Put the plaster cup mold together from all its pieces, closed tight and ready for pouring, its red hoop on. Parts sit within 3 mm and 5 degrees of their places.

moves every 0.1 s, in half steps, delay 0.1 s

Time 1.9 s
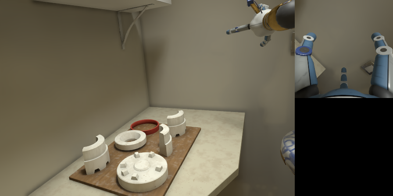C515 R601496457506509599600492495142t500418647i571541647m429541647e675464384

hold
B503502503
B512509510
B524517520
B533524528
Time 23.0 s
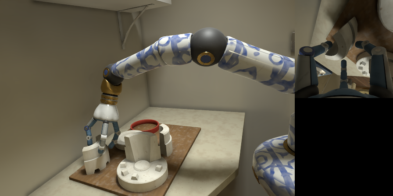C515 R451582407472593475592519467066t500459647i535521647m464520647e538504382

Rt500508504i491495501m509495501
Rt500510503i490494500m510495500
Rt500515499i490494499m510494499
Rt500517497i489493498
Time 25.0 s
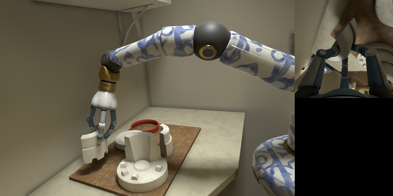C515 R451569407472593475592519467028t500485649i521516648m481515647e540501383

hold
hold
R502486496503492503500
R502476490508482506500
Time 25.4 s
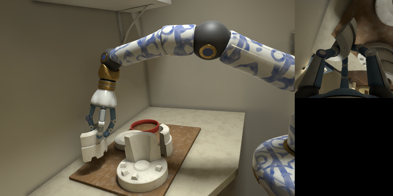C515 R451568406472593475593520469028t500485649i521516648m481515647e540500383

R502474482515464511500
R503480476520448514500
R501486475523440517500
R503492476526438517500
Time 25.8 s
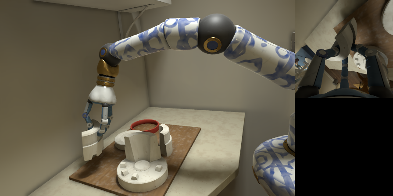C515 R451565403471593477596529499028t500485649i521516648m481515647e542497381

R502494482526438517500
R503494479527438516500e511484477
R502494482529438514500
R503496479530440516500
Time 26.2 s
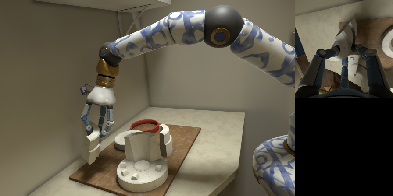C515 R451564398469593482581536547028t500485649i521516648m481515647e545493377

R502496482532440515500
R503496479532440512500
R503496479535440509500
R504498480536442508500
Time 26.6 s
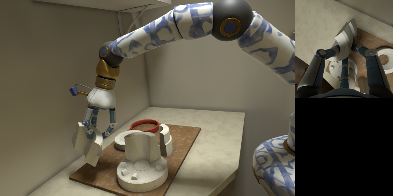C515 R451564393466594490543524587028t500485649i521516648m481515647e548489371

R505496482539442505500
R507496481541442504500
R508496479541442498500
R508496479543444494500
